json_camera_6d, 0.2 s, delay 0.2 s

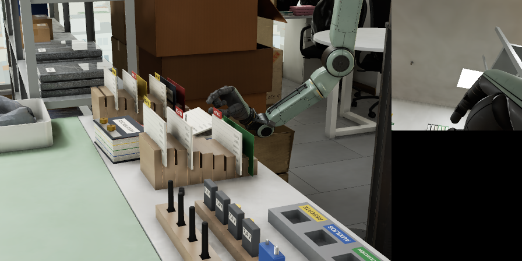R 52 -82 1824, -75 25 -61, -24 -97 -10, 2, tips 19 41 147, 22 71 149, 8 54 76, -13 52 68. Base. Camera 583, -1 -95 -31
{"arm": {"position": [0.052, -0.082, 1.824], "rotation": [0.616, -0.072, -0.785, -0.236, -0.967, -0.097], "gripper": 0.002, "thumb": [0.019, 0.041, 0.147], "index": [0.022, 0.071, 0.149], "middle": [0.008, 0.054, 0.076], "ring": [-0.013, 0.052, 0.068]}, "base": [0.000, 0.000, 0.000]}

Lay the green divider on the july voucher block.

{"arm": {"position": [0.044, -0.113, 1.773], "rotation": [0.583, -0.045, -0.811, -0.314, -0.933, -0.174], "gripper": 0.002, "thumb": [0.019, 0.041, 0.149], "index": [0.021, 0.071, 0.150], "middle": [0.008, 0.053, 0.083], "ring": [-0.013, 0.048, 0.076]}, "base": [0.000, 0.000, 0.000]}
